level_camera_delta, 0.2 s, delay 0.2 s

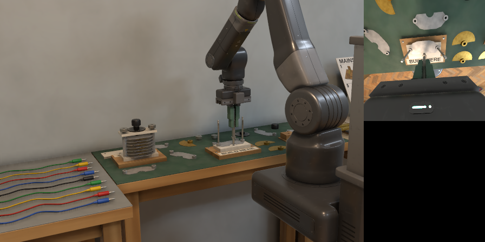R 165 390 1478, 0 100 0, 92 0 40, 7. Base. Camera 494, -1 25 97, 100 3 0

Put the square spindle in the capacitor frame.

R501505500500500500493
